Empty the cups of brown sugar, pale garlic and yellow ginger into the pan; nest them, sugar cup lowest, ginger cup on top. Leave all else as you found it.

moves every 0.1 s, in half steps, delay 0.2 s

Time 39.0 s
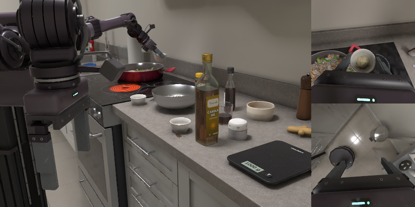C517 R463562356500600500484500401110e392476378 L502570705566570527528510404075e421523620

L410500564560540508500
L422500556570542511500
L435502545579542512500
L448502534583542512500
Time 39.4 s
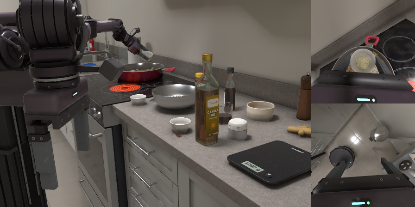C517 R463562356500600500484500401110e393476378 L482571720571562535500549413075e416522620

L462500524586538516500
L474498518589532517500
L483498512592528518500
L488496507592522520500
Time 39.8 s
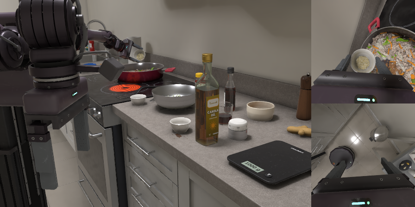C517 R463562356500600500484500401110e393476378 L472572728577544546472588463075e405528619

L491496503592516520500
L492496503593512522500
L496494501591506522500
L498492501585500523500e517554494
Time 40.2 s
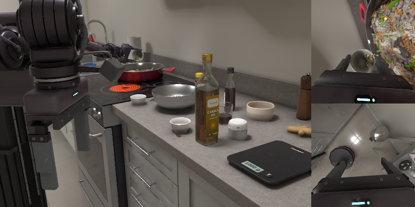C517 R463563356500600500484500401110e393476378 L469573729580520556457585532075e398535616

L497494499566498517500e513550489
L497494499545496512500
L497494499524498506500
L497496499507500502500
